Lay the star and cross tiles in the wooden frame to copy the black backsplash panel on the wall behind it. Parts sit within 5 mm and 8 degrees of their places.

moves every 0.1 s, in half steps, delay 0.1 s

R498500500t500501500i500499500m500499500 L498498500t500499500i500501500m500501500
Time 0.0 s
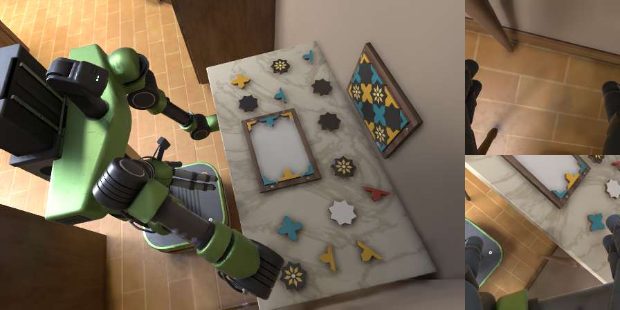C563 R458655316558577527575463446126t500425646i512574647m488574647e497659258 L539809440543590508532493406126t500575645i512426647m488426647e428764423

Rt500509500i500491500m500491500 L496500494500502500500t500491500i500509500m500509500
Rt500512500i500488500m500488500 L494500482500504498500t500488500i500512500m500512500
R496498502t500511500i500489500m500489500 L485504460500508498500t500489500i500511500m500511500
R496498502500498500500t500510499i500490499m500490499 L475506438502514496500t500489500i500511500m500511500
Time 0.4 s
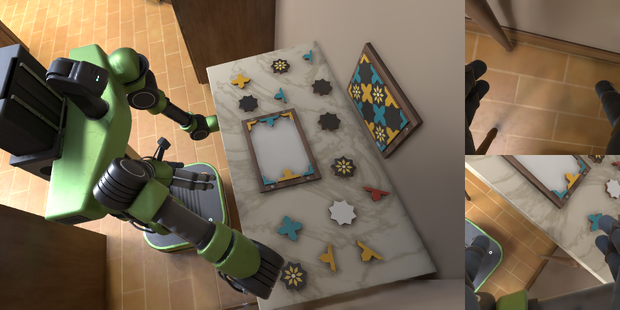C563 R458655316557577527575463445109t500436646i512562647m488562647e497659258 L538809437544589508530493405109t500564646i512438647m488438647e426765422

R496498504t500511500i500489500m500489500 L461508415502520494500t500489500i500511500m500511500
R496498504500496500500t500511500i500489500m500489500 L447510399502524494500t500489500i500511500m500511500
R496500506t500512500i500488500m500488500 L432510391502528492500t500489500i500511500m500511500
R496500506500496500500t500511500i500489500m500489500 L420510389504530492500t500489500i500511500m500511500
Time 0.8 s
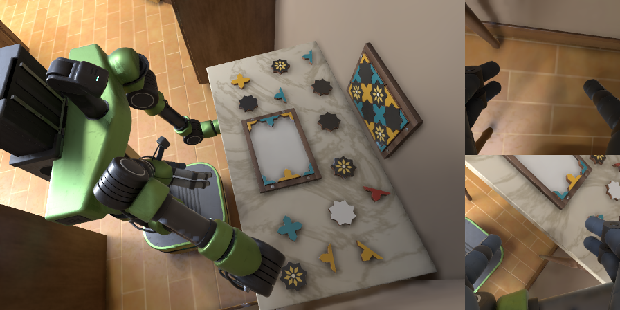C563 R458655317557577528576463447083t500449646i512549647m488549647e498659260 L530811420548588503517494402084t500551646i512450647m488450647e416768417

R494500506500496500500t500511500i500489500m500489500 L413508395504530492500t500489500i500511500m500511500
R494498508500494498500t500511500i500488500m500488500 L407506401502530492500t500489500i500511500m500511500
R494498508500494498500t500512500i500488500m500488500 L401504409502530492500t500489500i500512500m500512500
R496498508500494500500t500512500i500488500m500488500 L395502415502530492500t500488500i500512500m500512500
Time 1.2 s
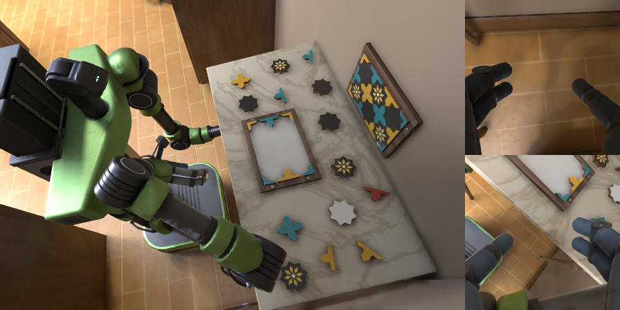C563 R457655318556577530578463449056t500463646i512536647m488536647e499659262 L514812402552585496498496400057t500538646i512463647m488463647e399771412

R496500508500494500500t500512500i500488500m500488500 L389498422502532492500t500488500i500512500m500512500
R496500508t500505499i500496499m500496499 L385494426502532494500t500496499i500503499m500503499
R494500508500496500500t500515495i500488497m500488497 L379490432502532494500t500485495i500512497m500512497
R494498508500494500500t500504499i500497499m500497499 L377486438502532492500t500497499i500502499m500502499
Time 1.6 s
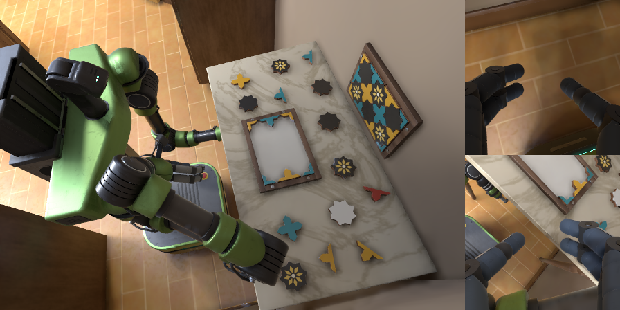C563 R457655319555577531579463451033t500475645i512525646m488525646e501659265 L494811388554583487479498402036t500527645i512473646m488473646e381769412

R494498508500494500500t500513497i500490498m500490498 L373482444502532492500t500487497i500510498m500510498
R494498508500494500500t500496502i500502501m500502501 L371478448504534492500t500502502i500500501m500500501
R494500508t500505499i500495499m500495499 L371472456504534492500t500494498i500506499m500506499
R494500508500496500500t500494503i500504502m500504502 L373464462504536490500t500505502i500497501m500497501
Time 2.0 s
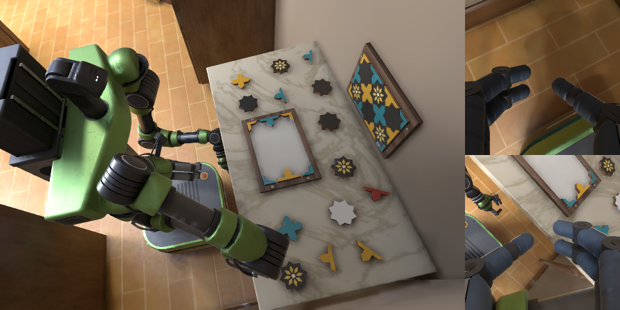C563 R456655320554577533581463454023t500480644i512520645m488520645e502659268 L471808378555581478460502408023t500520644i512479645m488479645e362764416

R496500508500496500500t500496501 L378456470502538490500i500498501m500498501
R496498506500496500500 L380448474502540490500t500505502
R496498506500496500500t500497500 L392442481504538492500
L410438489504534492500
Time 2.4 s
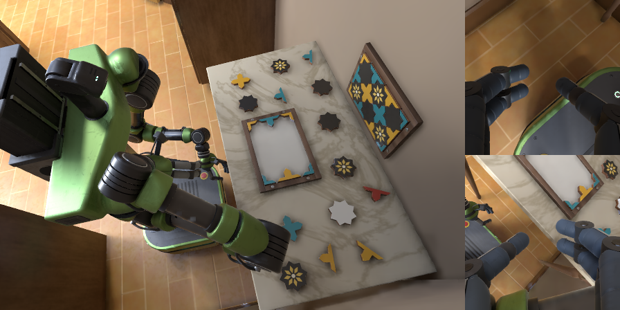C563 R456655322553577535582463456029t500476645i512523647m488523647e503659271 L450799373554578467440507420029t500523645i512478646m488478646e346756421

L434446497502528494500
R498500502500498498500 L456458501502520496500
L476474500500512498500
hold
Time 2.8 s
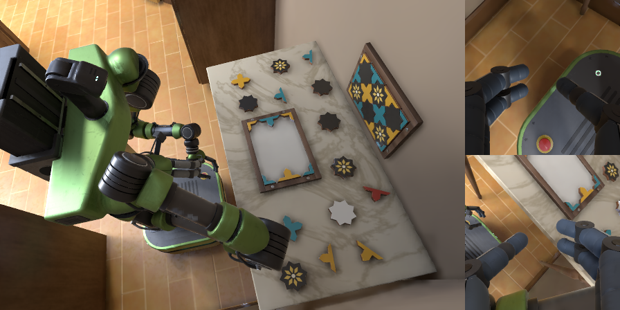C563 R456655322553577535582463457030t500476645i512523647m488523647e503659271 L441791373551577461431510429029t500524645i512477646m488477646e340752422

L496496500500502500500
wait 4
R496498500
hold
R496498502
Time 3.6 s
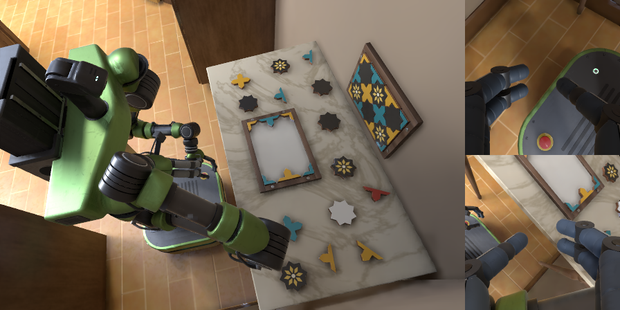C563 R456655322553577535582463457030t500476645i512523647m488523647e503659271 L440790372551577461430511430029t500524645i512477646m488477646e340752422

R496498502
hold
hold
hold
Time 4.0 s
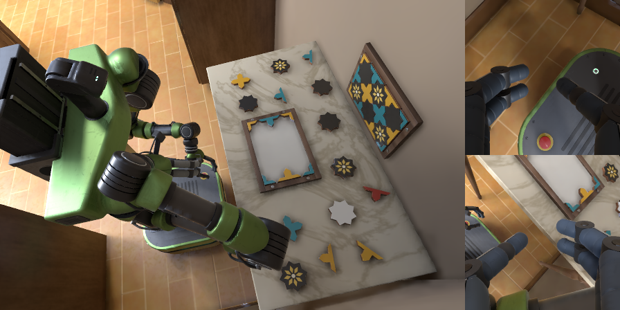C563 R455655322553577535582463457030t500476645i512523647m488523647e503659271 L440790372551577461430511430029t500524645i512477646m488477646e340752422

R498498500 L500498500
R498494500e502494504 L500492500e500494500
R498486500e502486504 L500486500e500486500
R498476500e502478504 L498478500e498476500
R498470500500500500500e502470502 L498470500e498468500
R498462500e500464502 L498462500e498462500
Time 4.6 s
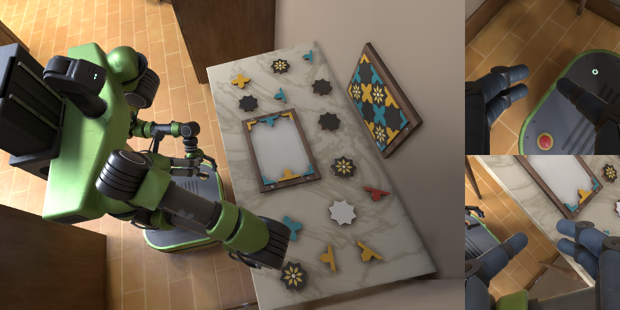C563 R456652322553577535582463457030t500476645i512523647m488523647e503655272 L440788372551577461430511430029t500524645i512477646m488477646e340748422

R496454500e500456502 L498454500e500456500
R496448500e500450502 L498448500e500454498
R496440500e498444502 L500442500e500452498
R498440500e500444502 L500440500e500450498
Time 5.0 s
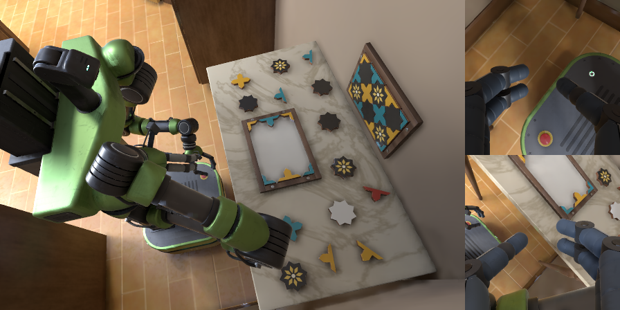C563 R455644322553577535582463457030t500476645i512523647m488523647e503646272 L440779372551577461429510430029t500524645i512477646m488477646e340740422

R498442500e500444502 L500442500e500448498
R498444500e500446502 L498444500e500448500
R498448500e500448500 L498448500e500450500
R498452500e500452500 L498452500e500450500
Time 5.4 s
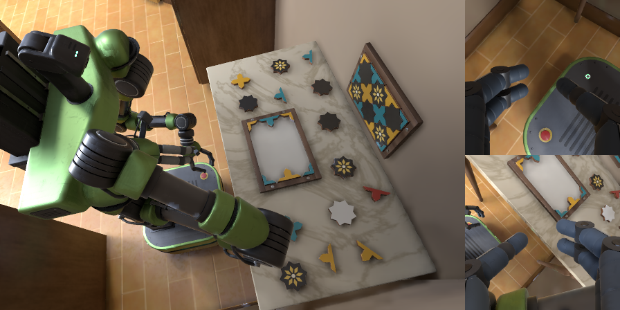C563 R455634322553577535582463457030t500476645i512523647m488523647e503637272 L440769372551577461430510430029t500524645i512477646m488477646e340731422

R498452500e500452500 L500452500e500450498
R498450500e500450502 L500450500e500448498
R496446502e500448502 L500446500e500448498
R496448502e500448502 L498448502e498448500
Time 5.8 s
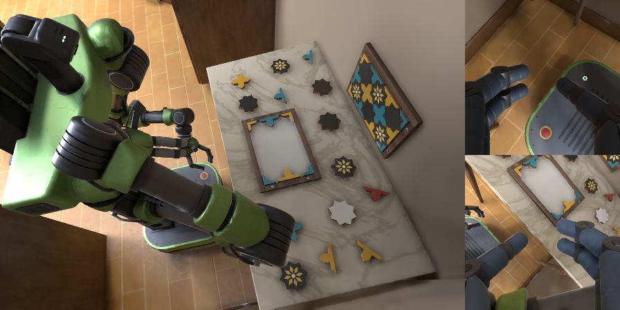C563 R456625322553577535582463457030t500476645i512523647m488523647e503628272 L440760372551577461429510430029t500524645i512477646m488477646e340722422

R496448500e500448500 L498448502e498450500
R498450500e500450500 L498450500e500450500
R498450500e500452500 L498450500e500450500
R498450500e500452502 L500450500e500450500
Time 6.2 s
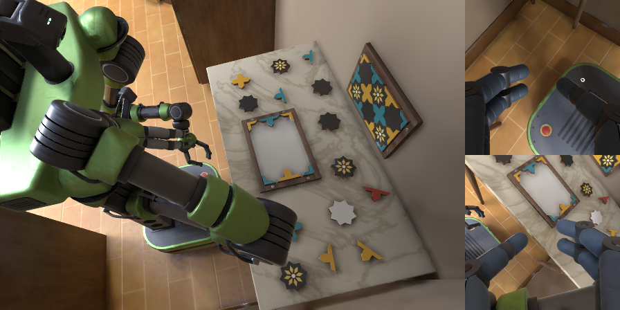C563 R455616322553577535582463457030t500476645i512523647m488523647e503619272 L440751372551577461430511430029t500524645i512477646m488477646e340713422

R498448500e500448500 L500448500e500450500
R498448500e500448500 L498448500e500448500
R498448500e500450500 L498450500e498448500
R496450500e500450502 L498450500e498448500
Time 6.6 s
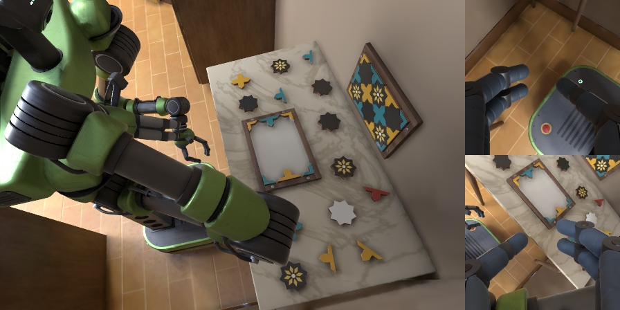C563 R456607322553577535582463457030t500476645i512523647m488523647e503610272 L440742372551577461430510430029t500524645i512477646m488477646e340704422

R496448500e500448502 L498448500e500448500
R496448500e500448502 L498448500e500448500
R498448500e500450502 L498450500e500448500
R498448500e500450502 L498448500e500448500
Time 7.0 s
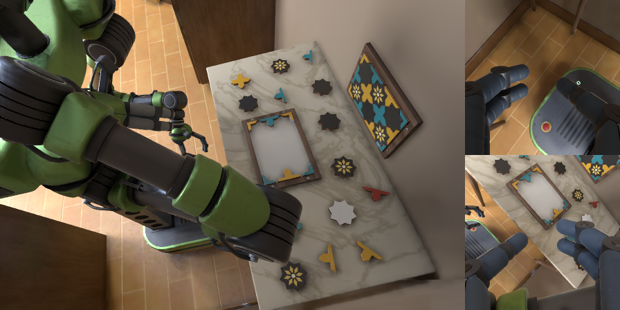C563 R455598322553577535582463457030t500476645i512523647m488523647e503601272 L440733372551577461430510430029t500524645i512477646m488477646e340695422

R498448502e500450502 L498448500e500448498
R496446502e500448502 L498446500e500448498
R496450500e500450500 L500450500e500448498
R496446500e500446500 L500446500e500448498
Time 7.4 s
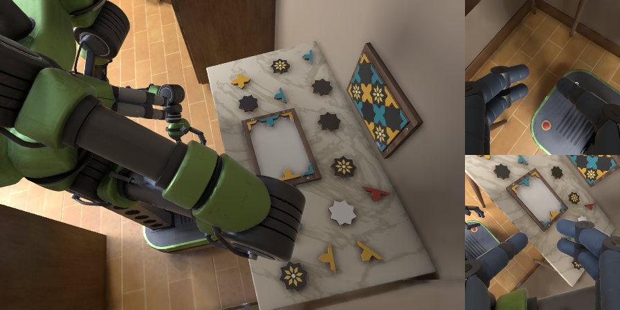C563 R456590322553577535582463457030t500476645i512523647m488523647e503594272 L440725372551577461429510430029t500524645i512477646m488477646e340688422

R498446500e500448500 L498446500e500448500
R498448500e500450500 L498448502e498448500
R498448500e500450500 L498448502e498448500
R496446500e500448500 L498446500e500448500
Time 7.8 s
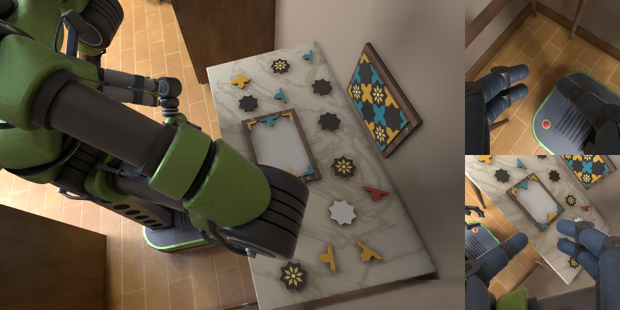C563 R456580322553577535582463457030t500476645i512523647m488523647e503582272 L440715372551577461430511430029t500524645i512477646m488477646e340677422

R496448500e500448502 L498448500e500448500
R496448500e500448502 L498448500e500448500
R498448500e500448502 L498448500e500448500
R498448500e500450502 L498448500e500448500
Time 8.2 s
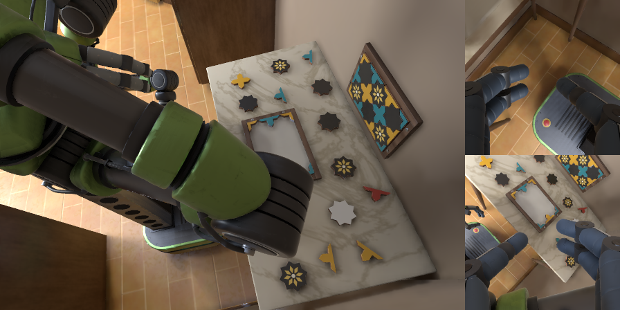C563 R455570322553577535582463457030t500476645i512523647m488523647e503573272 L440706372551577461430511430029t500524645i512477646m488477646e340667422

R498448502e500450502 L498450500e500448500
R496450502e500450502 L498450500e500448500
R496452500e500452500 L498454500e500448500
R496458500e502458500 L498458500e498448500
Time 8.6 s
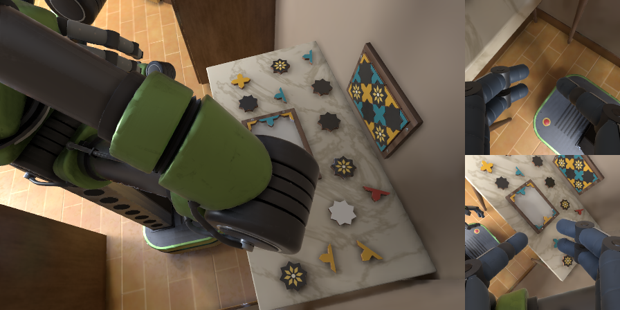C563 R456561322553577535582463457030t500476645i512523647m488523647e503564272 L440697372551577461430511430029t500524645i512477646m488477646e340658422

R498466500e502466500 L498466502e498456498
R498476500e502476500 L498474502e498468498
R498484500 L498484500e500482500
R496490500
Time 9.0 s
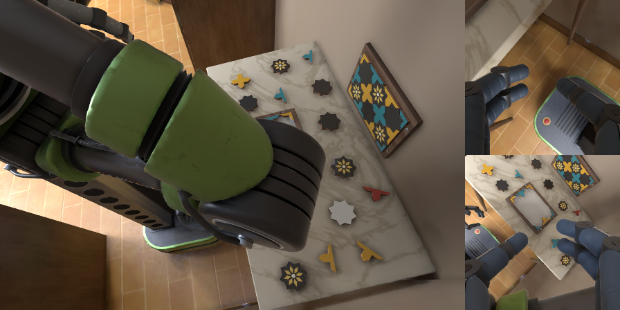C563 R456556322553577535582463457030t500476645i512523647m488523647e503559272 L440691373551577461430511430029t500524645i512477646m488477646e340652422

hold
hold
hold
R508498504506500504500 L504496504500498500500
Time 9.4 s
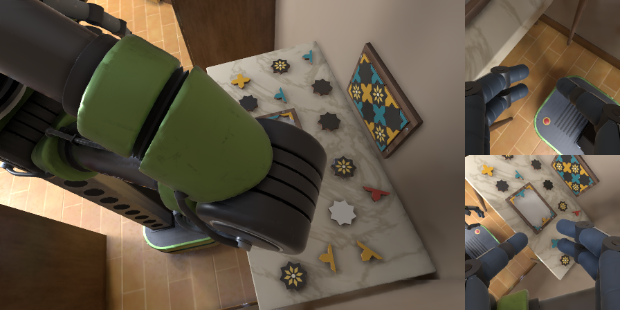C563 R455555322553577535582463457030t500476645i512523647m488523647e503559271 L440691372551577461430511430029t500524645i512477646m488477646e340652422

R524500508514500506500 L512494508500496500500
R554506511530500512500 L528490516500492498500
R582512513546502515500 L542486521502488498500
R608520509558508517500 L554484527502486498500
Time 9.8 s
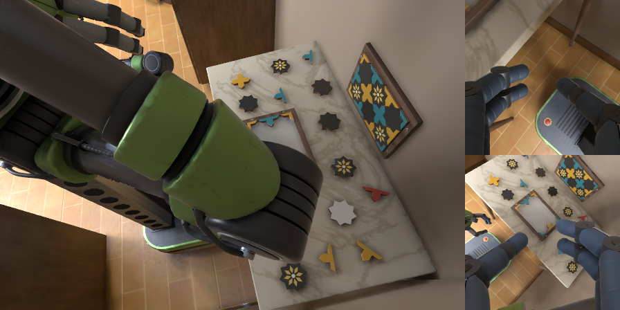C563 R463556324548574547584475452030t500476645i512523647m488523647e504575268 L445689375553576463433511427029t500524645i512477646m488477646e342654418

R624526500566512517500 L560484529502484498500
R630534492570518515500 L562486533502482498500
R630542488572522513500 L562486533504482498500
R626548486570526511500 L560488535504482498500
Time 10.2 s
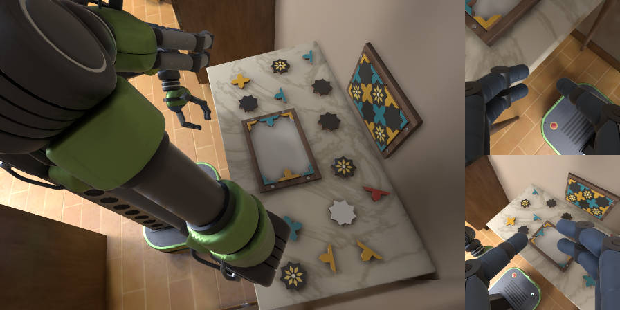C563 R486561324546554570581507441030t500476645i512523647m488523647e493615265 L456687380557576470440513421029t500524645i512477646m488477646e350659413

R624552484570530509500 L560490535502482498500
R624554484570534507500 L562492535502482500500
R624558486570536505500 L562494533502482500500
R622558488568540505500 L562494533504482498500
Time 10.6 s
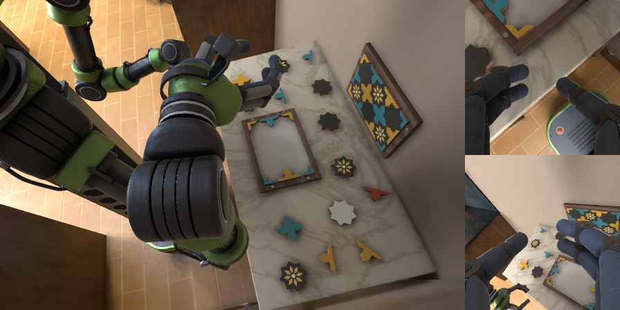C563 R509570321558525578568538437030t500476645i512523647m488523647e472647275 L467685386560577477449514415029t500524645i512477646m488477646e360664410

R622558488566544503500 L562496533504482498500
R620558488564548503500 L562498535502482498500
R618560486560552503500 L562500535502482498500
R616562482556558505500 L562502533502482498500
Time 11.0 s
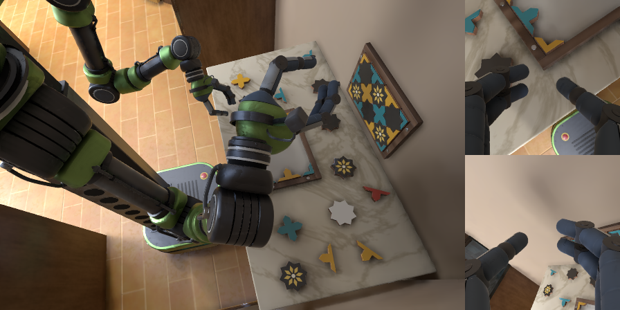C563 R531580319577498564550564441030t500476645i512523647m488523647e451663290 L479685392562577485459516410029t500524645i512477646m488477646e370667410

R612566476554562505500 L562502533504482500500
R606570471550568507500 L564504533504482500500
R601576463546572511500 L564506533504482500500
R589582455542578515500 L562508531502482498500
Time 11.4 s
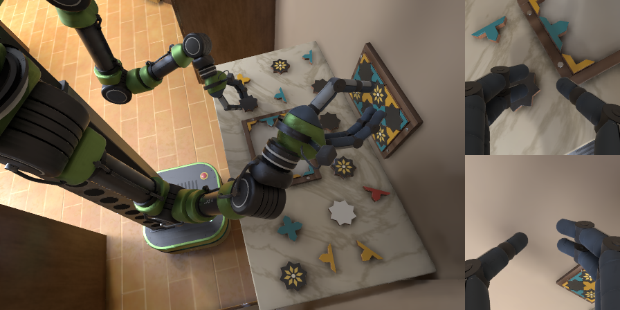C563 R549591314594488533528581448030t500476645i512523647m488523647e439668298 L489686398563577492468518407029t500524645i512477646m488477646e377669410

R579590449540580519500 L562510531502482498500
R563598443538584523500 L562512533502482498500
R549604439538586529500 L562512533502482500500
R533614440538586535500 L562514533504482500500
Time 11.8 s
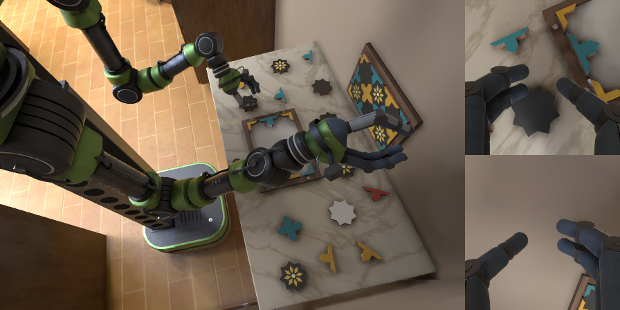C563 R564610302597501477491594467030t500476645i512523647m488523647e434669305 L502688404564577501480519404029t500524645i512477646m488477646e389670411

R523624442539584541500 L562516531504482500500
R509634448541582549500 L564518531504482500500
R499636454543580553500 L562520531502482500500
R491640460547574559500 L558520531502482500500
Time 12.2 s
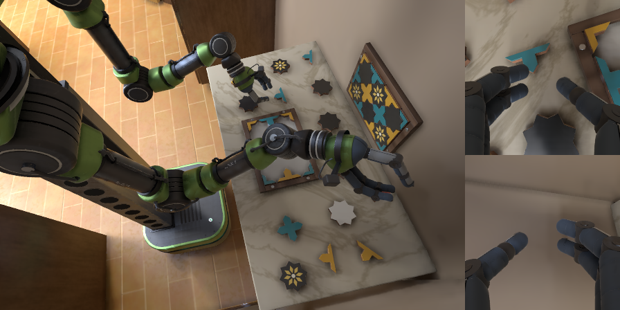C563 R567630292575530442461592497030t500476645i512523647m488523647e440668308 L513691409563577509489521403029t500524645i512477646m488477646e396671412

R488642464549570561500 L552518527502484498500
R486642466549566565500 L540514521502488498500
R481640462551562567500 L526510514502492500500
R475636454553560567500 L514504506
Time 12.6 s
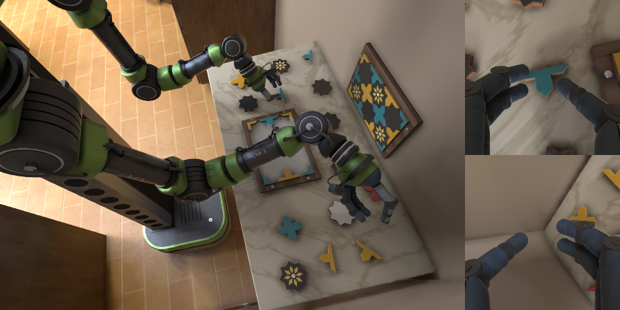C563 R564661284522572435437562547030t500476645i512523647m488523647e460659312 L522695414562577516498522402029t500524645i512477646m488477646e404670413

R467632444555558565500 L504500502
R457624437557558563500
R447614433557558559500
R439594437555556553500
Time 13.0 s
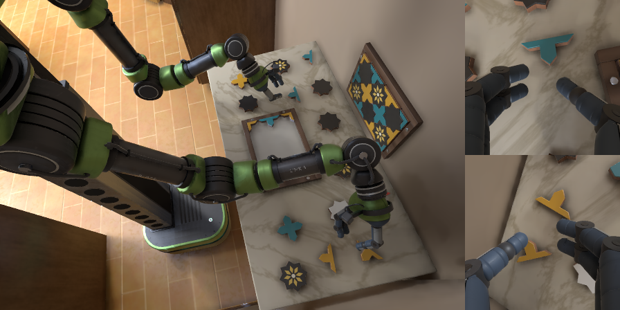C563 R557682275476588459443521579030t500476645i512523647m488523647e473652308 L523695415562577516499522402029t500524645i512477646m488477646e405670413

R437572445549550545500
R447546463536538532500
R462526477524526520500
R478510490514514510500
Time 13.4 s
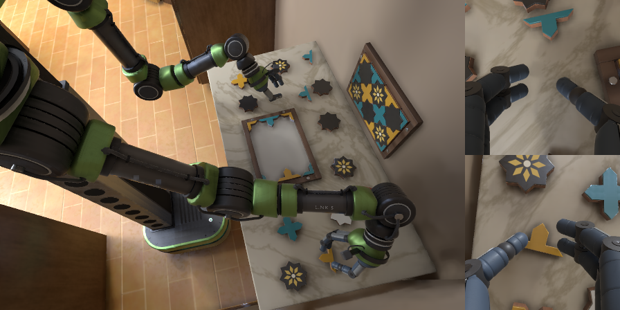C563 R547695267447584495467485593030t500476645i512523647m488523647e484642297 L523695415562577517499522402029t500524645i512477646m488477646e405670413

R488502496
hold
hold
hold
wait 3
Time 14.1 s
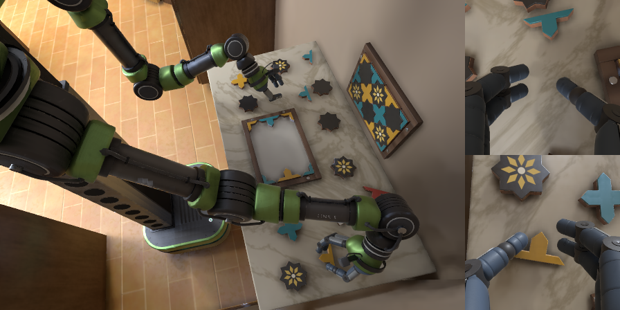C563 R545695266444583500471480594030t500476645i512523647m488523647e486640294 L523695415562577517499522402029t500524645i512477646m488477646e405670413

L496498502
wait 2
L498498500
hold
L502496500
L518488500500502498500
L544482499
L584482499500504496500
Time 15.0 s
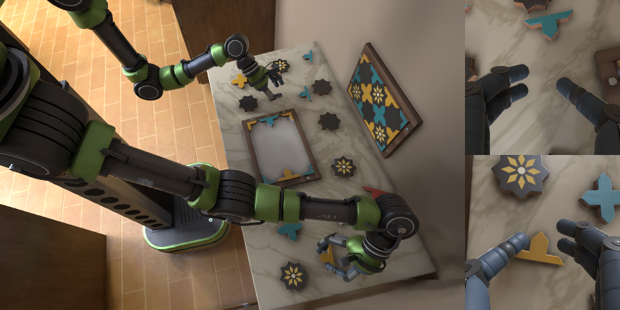C563 R545695266444583500471480594030t500476645i512523647m488523647e486640294 L525694415563576516498522402029t500524645i512477646m488477646e408670413

L614490498502506494500
L610504498502506494500
L584514497
L544514497500502498500
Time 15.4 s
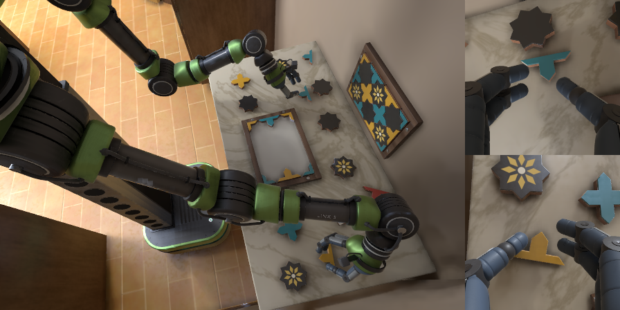C563 R545696266444583500471480594030t500476645i512523647m488523647e485640294 L543694414565575515496523403029t500524645i512477646m488477646e424666415

L516506500
hold
hold
hold
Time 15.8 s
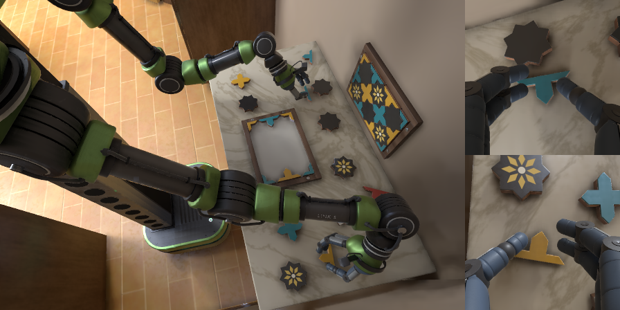C563 R545695266444583500471480594030t500476645i512523647m488523647e485640294 L547695414565574515496523403029t500524645i512477646m488477646e426665415

L500512502
L500524502500502500500
L498532502
L498532502
